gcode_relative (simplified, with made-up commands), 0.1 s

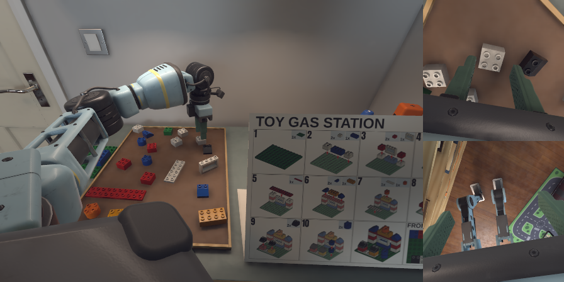R 340 -135 178, 0 0 -100, 0 -100 0, 110. L 511 571 54, -1 1 -100, -26 -97 0, 45. Base. Head 53 34. Camera 182 70 424, 50 66 -57, 80 -60 0

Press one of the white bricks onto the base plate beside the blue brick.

T2 G91 G1 X0.1 Y0.5 Z-8.4
